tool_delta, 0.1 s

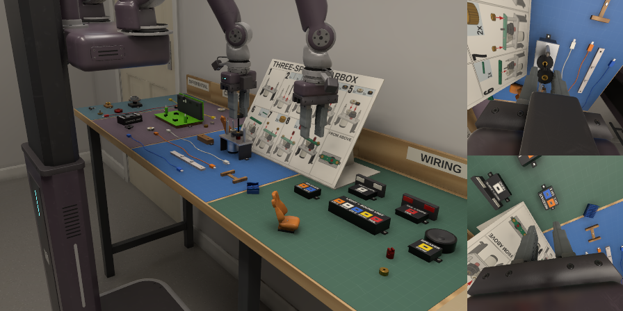R 192 312 975, -1 100 0, -94 -1 -35, 29. L 17 331 1208, 1 100 0, -81 0 -58, 27. Base. Camera 464, 0 36 93, 100 -1 0

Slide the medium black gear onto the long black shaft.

R500500500 L500500506500500500495 B500500500
